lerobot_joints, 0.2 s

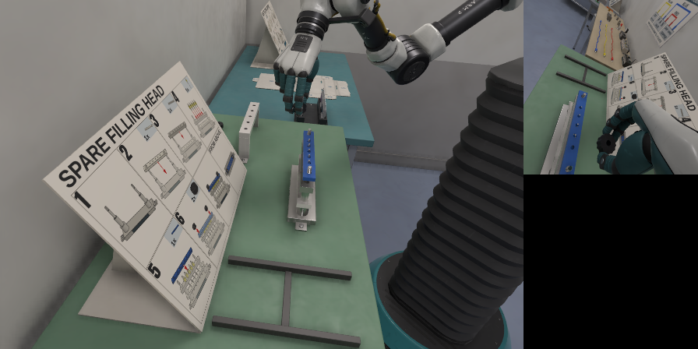R joints 35 25 91 40 -92 -19, 562 -334 199, -1 1 -100, 91 42 0, 22, tips 15 27 124, 24 65 125, 6 63 125, -10 42 56, -22 42 51. Torso joints 436. Base. Camera 1021 105 470, -52 -62 -59, -79 61 6
{"j1.pos": 35.2, "j2.pos": 24.8, "j3.pos": 91.4, "j4.pos": 39.9, "j5.pos": -92.1, "j6.pos": -18.7, "grip.pos": 23, "thumb_x.pos": 15.4, "thumb_y.pos": 27.0, "thumb_z.pos": 124.2, "index_x.pos": 23.9, "index_y.pos": 65.3, "index_z.pos": 124.9, "middle_x.pos": 5.9, "middle_y.pos": 62.8, "middle_z.pos": 125.2, "ring_x.pos": -10.5, "ring_y.pos": 42.2, "ring_z.pos": 56.0, "little_x.pos": -22.0, "little_y.pos": 41.5, "little_z.pos": 50.7, "t1.pos": 435.9, "forward.pos": 0.0, "left.pos": 0.0, "turn_left.pos": 0.0}

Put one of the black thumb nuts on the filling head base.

{"j1.pos": 35.5, "j2.pos": 24.5, "j3.pos": 90.8, "j4.pos": 39.6, "j5.pos": -92.1, "j6.pos": -19.0, "grip.pos": 7, "thumb_x.pos": 16.6, "thumb_y.pos": 41.2, "thumb_z.pos": 120.8, "index_x.pos": 22.8, "index_y.pos": 59.0, "index_z.pos": 123.9, "middle_x.pos": 6.3, "middle_y.pos": 55.5, "middle_z.pos": 122.1, "ring_x.pos": -10.7, "ring_y.pos": 42.3, "ring_z.pos": 55.9, "little_x.pos": -21.6, "little_y.pos": 41.5, "little_z.pos": 50.5, "t1.pos": 435.9, "forward.pos": -33.3, "left.pos": -1.1, "turn_left.pos": 0.1}
